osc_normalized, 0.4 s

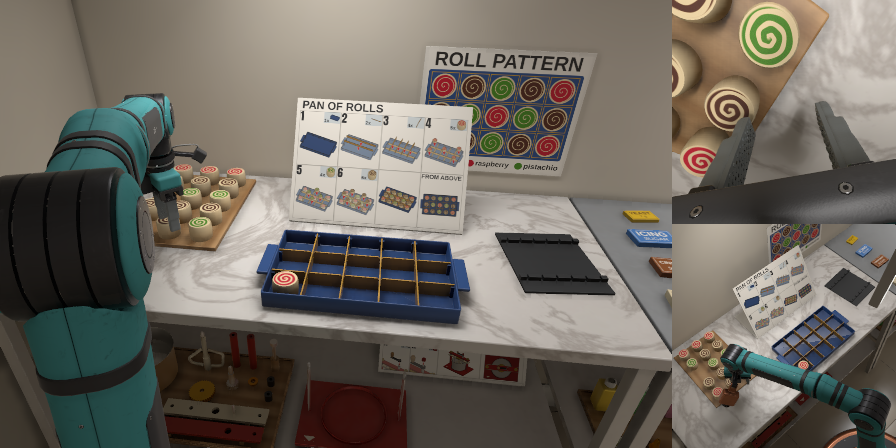R 688 195 80, 0 -1 -100, -74 -67 1, 55. Base. Camera -149 -205 599, 85 4 -52, 6 -100 2

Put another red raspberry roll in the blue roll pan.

[0.228, 0.460, -0.024, 0.000, 0.000, 0.000, 0.01, 0.000, 0.000, 0.000]
